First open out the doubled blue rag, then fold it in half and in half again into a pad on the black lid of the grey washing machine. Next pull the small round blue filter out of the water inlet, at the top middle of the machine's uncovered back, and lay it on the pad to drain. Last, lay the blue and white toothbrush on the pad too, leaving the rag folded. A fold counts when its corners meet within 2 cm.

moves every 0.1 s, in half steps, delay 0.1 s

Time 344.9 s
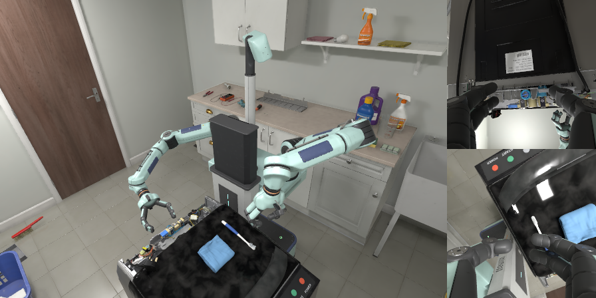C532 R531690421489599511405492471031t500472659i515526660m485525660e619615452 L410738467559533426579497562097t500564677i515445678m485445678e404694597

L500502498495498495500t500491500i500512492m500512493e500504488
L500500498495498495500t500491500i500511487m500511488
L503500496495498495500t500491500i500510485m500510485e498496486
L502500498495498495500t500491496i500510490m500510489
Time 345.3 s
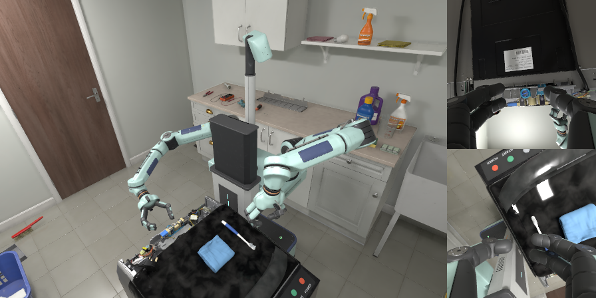C532 R531691421489599511405492471031t500472659i515526660m485525660e619615451 L410738466561529426578497563073t500555677i515460670m485459671e405694595

L502500498496498497500t500490491i500510495m500510494e500500490
L502502498497498495500t500489487i500510499m500510498e500498488
L502502498495498495500t500490486i500510500m500510500e499496484
L502502498495496495500t500490490i500511500m500511500
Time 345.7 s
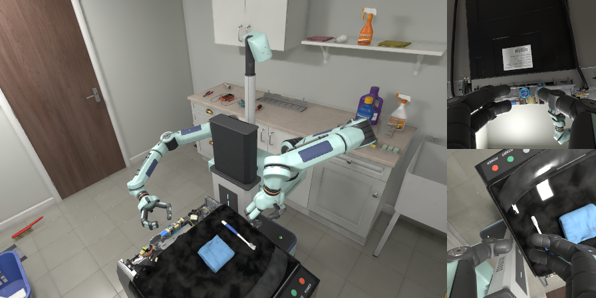C532 R531690421489599511405492471031t500472659i515526660m485525660e619615452 L411738466563524426576496564044t500540666i515473660m485473660e405694593

L502500498495496495500t500492495i500505500m500505500e502500486
L502500498495498495500t500493499i500506500m500506500
L502500498497498495500t500494500e500496486
L502500498497498495500t500494500e500494486
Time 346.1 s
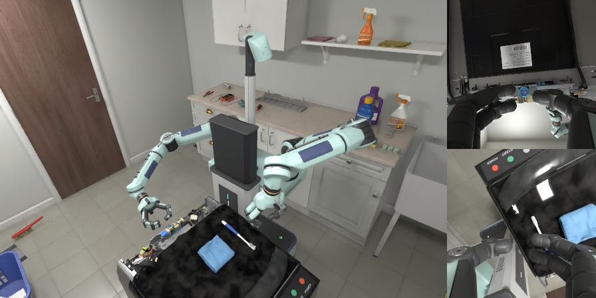C532 R531690421489599511405492471031t500472659i515526660m485525660e619615452 L411738466566519427575496566025t500529659i515482661m485481661e405694590

L501500496495498495500t500494500e503494484
L503502496495498495500t500494500
L502502498495498495500t500494500e503498484
L502500498495498495500t500498500
